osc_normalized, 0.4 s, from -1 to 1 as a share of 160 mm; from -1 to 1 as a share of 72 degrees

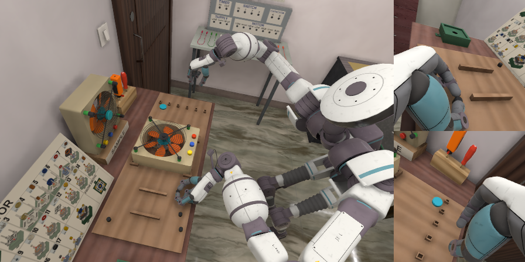R 620 -490 1016, -1 -1 -100, 94 -35 0, 13, tips 22 34 153, 23 82 154, 9 54 93. L 780 53 851, 75 -28 -60, -35 -94 0, 2, tips 24 -42 133, 27 -72 135, 9 -55 80. Base. Camera 860 443 1697, -20 -64 -74, -98 17 11

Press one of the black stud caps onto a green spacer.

[0.000, 0.000, 0.000, 0.000, 0.000, 0.000, 0.77, 0.000, 0.000, 0.000, 0.000, 0.000, 0.000, 0.000, 0.000, 0.000, -0.001, 0.006, -0.006, 0.000, 0.000, 0.000, 1.00, 0.000, 0.000, 0.000, 0.000, 0.000, 0.000, 0.000, 0.001, 0.007, 0.000, 0.000, 0.000]
